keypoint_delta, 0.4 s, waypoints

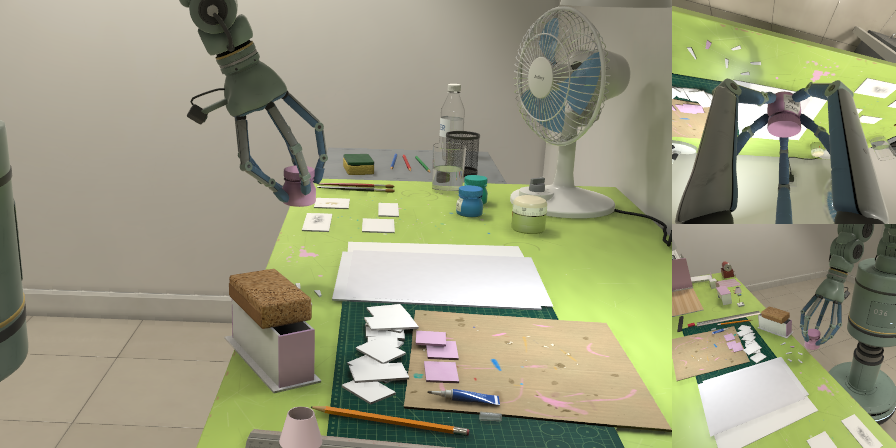R -54 311 1207, 40 91 9, 63 -34 70, 45, tips 0 -29 191, 28 -9 191, 16 23 191, -17 24 191, -26 -8 191. Camera 455, 0 29 96, 100 -2 0

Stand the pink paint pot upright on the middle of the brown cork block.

R489486364497495487499507443t500514496i481506494m487482493r511485494l519506493
